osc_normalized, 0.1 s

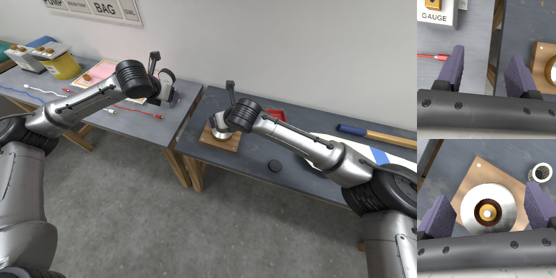R 583 103 108, 49 43 -76, 66 -75 0, 94. L 576 322 157, 62 -1 -78, -1 -100 1, 56. Base. Head 21 57. Camera 225 25 530, 50 19 -84, 36 -93 0

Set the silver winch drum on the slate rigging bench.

[-0.001, 0.001, -0.026, 0.000, 0.000, 0.000, -0.14, 0.000, 0.000, 0.000, 0.000, 0.000, 0.000, -0.19, 0.000, 0.000, 0.000, 0.000, 0.000]
